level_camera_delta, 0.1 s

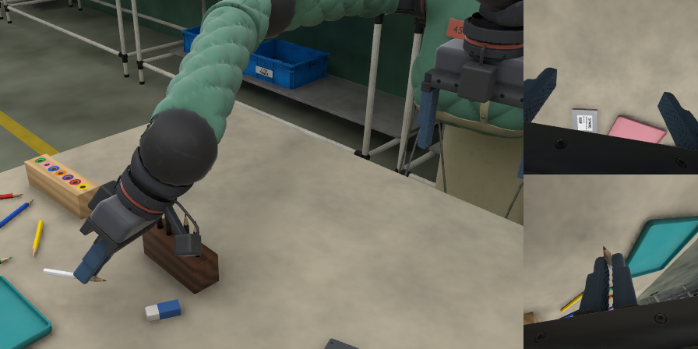R -218 464 585, -60 80 -6, -27 -27 -92, 6. L 250 310 613, 0 100 0, 78 0 -63, 110. Camera 512, 0 49 87, 100 0 0

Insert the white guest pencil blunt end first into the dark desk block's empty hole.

R506489498486512499499 L500501500
